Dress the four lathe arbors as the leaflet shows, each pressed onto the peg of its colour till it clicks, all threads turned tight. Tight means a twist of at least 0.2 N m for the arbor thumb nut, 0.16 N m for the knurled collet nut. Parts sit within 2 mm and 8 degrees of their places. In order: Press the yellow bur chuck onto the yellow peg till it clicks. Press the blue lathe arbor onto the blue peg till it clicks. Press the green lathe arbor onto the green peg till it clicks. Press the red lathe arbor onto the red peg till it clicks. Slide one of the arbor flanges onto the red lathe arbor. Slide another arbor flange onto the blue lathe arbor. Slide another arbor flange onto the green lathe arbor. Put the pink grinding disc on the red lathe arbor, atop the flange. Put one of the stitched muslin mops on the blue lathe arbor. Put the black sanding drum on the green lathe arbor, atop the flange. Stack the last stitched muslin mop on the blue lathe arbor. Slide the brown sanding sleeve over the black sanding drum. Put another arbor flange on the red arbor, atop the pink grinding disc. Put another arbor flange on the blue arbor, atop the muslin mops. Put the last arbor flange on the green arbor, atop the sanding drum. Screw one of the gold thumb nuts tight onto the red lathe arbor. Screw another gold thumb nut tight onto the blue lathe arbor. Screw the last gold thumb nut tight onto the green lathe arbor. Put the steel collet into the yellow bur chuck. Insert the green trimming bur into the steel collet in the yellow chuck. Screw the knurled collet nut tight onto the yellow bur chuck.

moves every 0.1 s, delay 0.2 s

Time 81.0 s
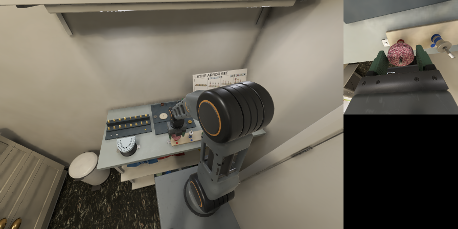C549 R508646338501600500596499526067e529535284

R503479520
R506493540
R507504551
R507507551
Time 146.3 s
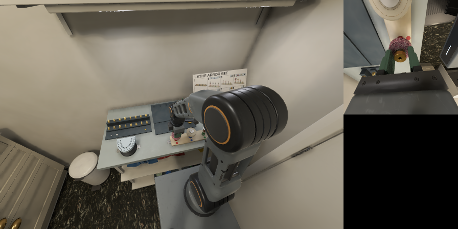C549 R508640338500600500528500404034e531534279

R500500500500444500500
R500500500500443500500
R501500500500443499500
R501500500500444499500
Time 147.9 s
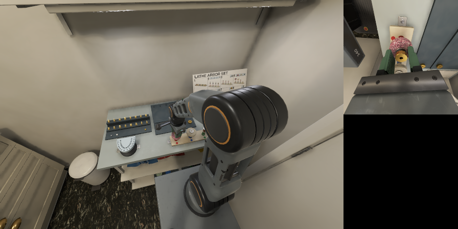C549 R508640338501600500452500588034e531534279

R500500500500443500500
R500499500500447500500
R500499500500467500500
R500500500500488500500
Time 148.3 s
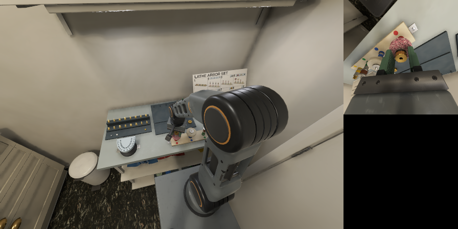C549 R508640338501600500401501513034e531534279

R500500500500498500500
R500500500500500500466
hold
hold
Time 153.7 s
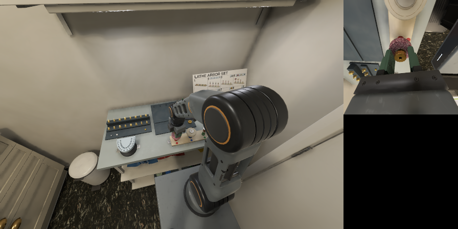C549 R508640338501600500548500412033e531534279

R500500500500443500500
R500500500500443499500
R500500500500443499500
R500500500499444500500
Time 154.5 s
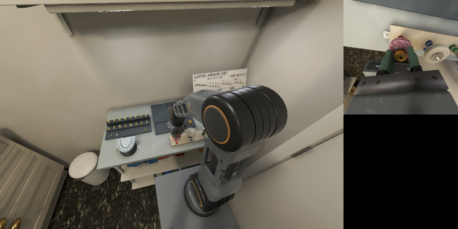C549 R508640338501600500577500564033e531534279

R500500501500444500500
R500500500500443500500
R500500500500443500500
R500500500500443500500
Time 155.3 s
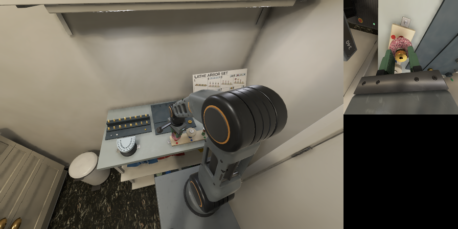C549 R508640338501600500428501569033e531534279

R500500500500447500500
R501500500500467500500
R501500500500488500500
R500500500
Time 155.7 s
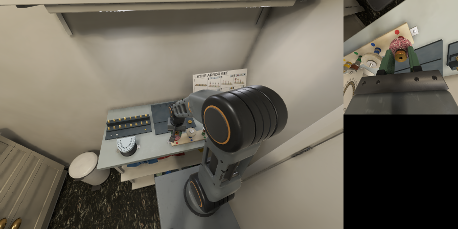C549 R508640338501600500400501495033e531534279

R500500500500500500466
hold
hold
hold
hold
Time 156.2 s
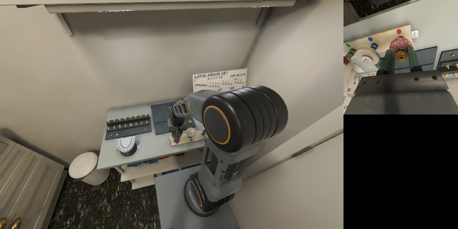C549 R508640338501600500401501484033e531534279

hold
R500500500500504500500
R500500500500523500500
R500500500500544500500
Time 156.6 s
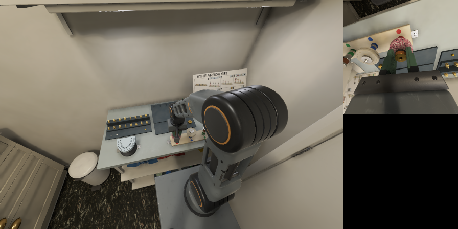C549 R508640338501600500401501484025e531534279

R500500500500555500500
R501500500500557500500
R501500500500557500500
R501500500500557500500
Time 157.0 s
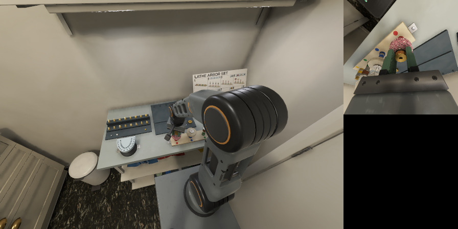C549 R508640338501600500407501537025e531534279

R501500500500557500500
R501500500500556500500
R501500500501557500500
R501500499500557500500
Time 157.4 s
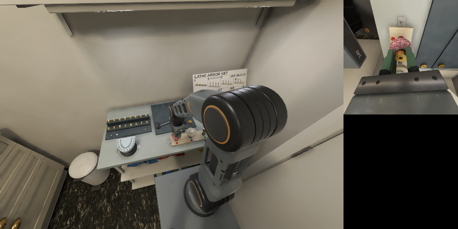C549 R508640338500600500465500594025e531534279

R501500499500557500500
R501500499500557500500
R501500499500557500500
R501500499500556500500
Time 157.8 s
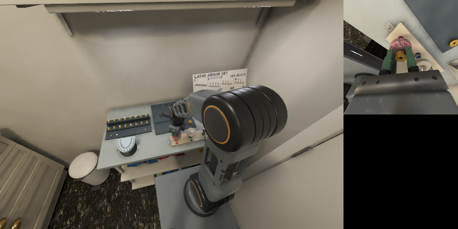C549 R508640338500600500537500593025e531534279

R501500498500556500500
R501500498500557500500
R501500498500557500500
R501500498500556500500
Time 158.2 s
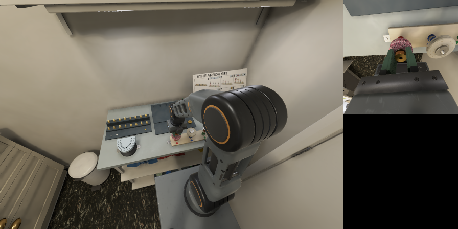C549 R508640338500600500597500525025e531534279

R500500498500556500500
R500500498500557500500
R500500498500557500500
R500500499500557500500
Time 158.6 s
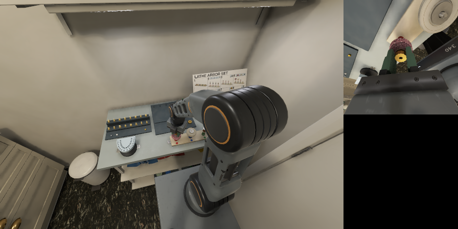C549 R508640338501600501584500445025e531534279

R500500499500557501500
R500500499500557501500
R500500499500556500500
R499500499500556500500
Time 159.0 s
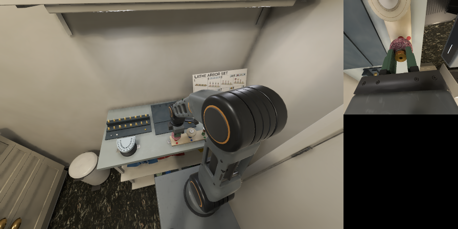C549 R508640338501600500515500401025e531534279

R500500499500557500500
R500500500500553500510
R500500500500534500508
hold
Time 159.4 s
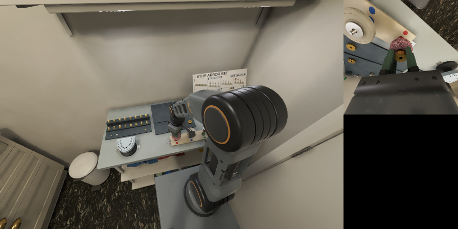C549 R508640338501600500437501422025e531534279

R500500500500502500500
hold
hold
hold
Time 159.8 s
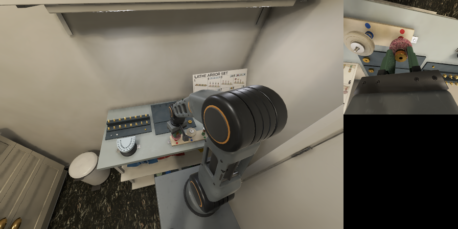C549 R508640338501600500417501445031e531534279

hold
R500500500500478500500
R500500500500456500500
R500500500500448500500
R500500500500447500500
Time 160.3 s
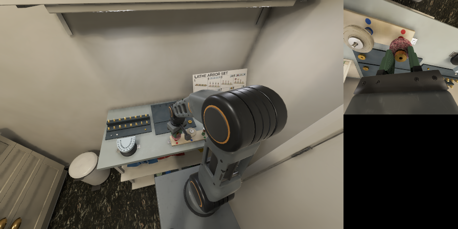C549 R508640338501600500430500428033e531534279

R500500500500447500500
R500500500500447500500
R500500500500447500500
R500500500500447500500
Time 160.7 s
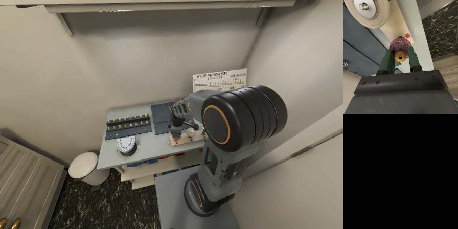C549 R508640338501600500501500400033e531534279

R500500500500447500500
R500499500500448500500
R500499500499447500500
R500500500499447500500
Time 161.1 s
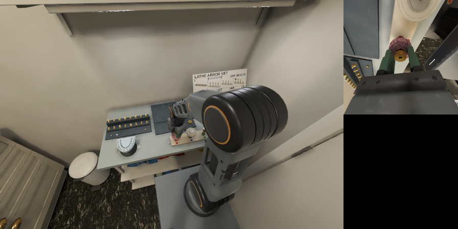C549 R508640338501600501571500430033e531534279

R500501500500447500500
R500500500500447500500
R500499500500447500500
R500500501500447500500
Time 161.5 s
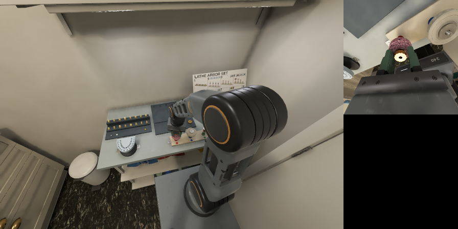C549 R508640338500600500600500500033e531534279

R500500500500447500500
R500500500500447500500
R500500500500447500500
R501500500500447500500
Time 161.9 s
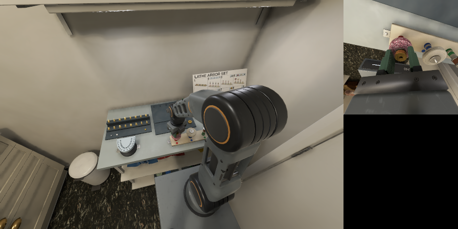C549 R508640338500600500571500570033e531534279

R500499500500447500500
R500499500500447500500
R500500500500447500500
R500500500500447500500
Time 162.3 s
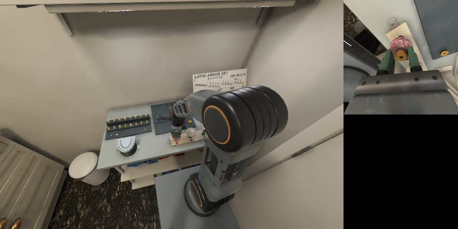C549 R508640338500600500500500600033e531534279

R500500500500448500500
R500500500500448500500
R500500500500447500500
R500500500500447500500
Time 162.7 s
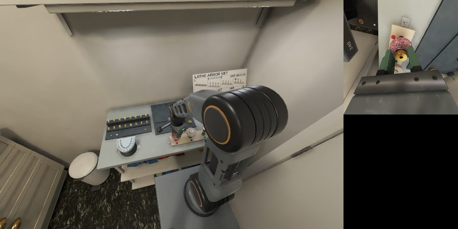C549 R508640338501600500430501572033e531534279

R500500500500447500500
R500500500500451500500
R500500500500469500500
R500500500500488500500
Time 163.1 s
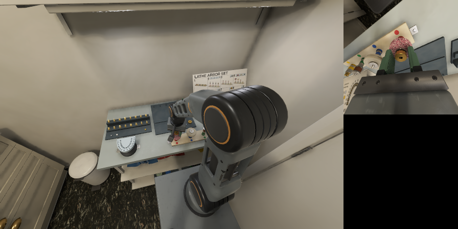C549 R508640338501600500400501502033e531534279

hold
R500500500500500500466
hold
hold
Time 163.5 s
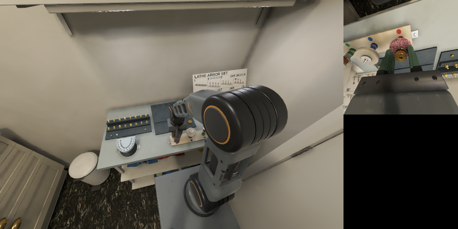C549 R508640338501600500402501483033e531534279

hold
R500499500500504500500
R500500500500524500500
R500500500500545500500
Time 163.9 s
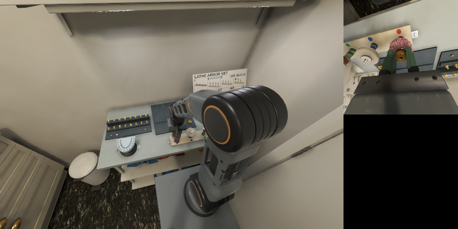C549 R508640338501600500401501483026e531534279

R501500500500555500500
R501500500500556500500
R501500500500556500500
R501500500500557500500
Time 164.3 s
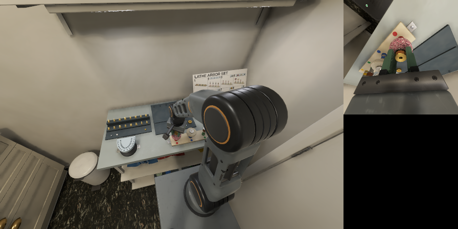C549 R508640338500600500411501546025e531534279

R501500500500557500500
R501500500500557500500
R501500500500557500500
R501500499500557499500
